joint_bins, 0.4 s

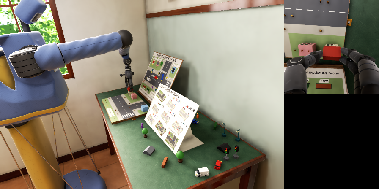R joints 96 -14 -111 75 -69 13 87, 687 337 94, -3 1 -100, -6 100 2, 50, tips 0 -36 176, 15 36 178, -15 36 178. Torso joints 764. Base. Camera 384 -1256 702, 23 89 -39, 95 -29 -10

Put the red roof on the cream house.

126 128 127 127 129 127 127 58 128 128 128 128 128 128 128 128 128 128 128 128 128
